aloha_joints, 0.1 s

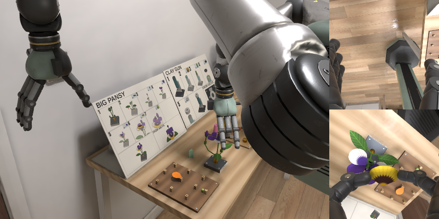R joints 103 35 -117 115 -71 6 26, 437 -177 167, -10 -3 -99, -78 63 6, 36, tips 0 -28 129, 23 86 141, 0 26 130, -23 88 140. L joints 121 -23 110 89 84 29 -63, 562 341 379, 0 0 -100, 0 -100 0, 126, tips 0 76 145, 23 -74 147, 0 -74 147, -23 -74 147. Torso joints 815. Base. Camera -13 533 667, 65 -61 -45, -67 -74 3
[2.118, -0.395, 1.917, 1.555, 1.461, 0.500, -1.100, 1.00, 0.000, 0.076, 0.145, 0.023, -0.074, 0.147, 0.000, -0.074, 0.147, -0.023, -0.074, 0.147, 1.795, 0.612, -2.044, 2.009, -1.233, 0.111, 0.460, 0.29, 0.000, -0.028, 0.129, 0.023, 0.086, 0.141, 0.000, 0.026, 0.130, -0.023, 0.088, 0.140, 0.815, 0.000, 0.000, 0.000]

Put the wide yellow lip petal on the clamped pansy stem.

[2.118, -0.395, 1.917, 1.555, 1.461, 0.500, -1.100, 1.00, 0.000, 0.076, 0.145, 0.023, -0.074, 0.147, 0.000, -0.074, 0.147, -0.023, -0.074, 0.147, 1.788, 0.633, -2.055, 1.980, -1.248, 0.136, 0.713, 0.17, 0.000, -0.026, 0.128, 0.023, 0.086, 0.141, 0.000, 0.023, 0.129, -0.023, 0.089, 0.140, 0.815, 0.000, 0.000, 0.000]
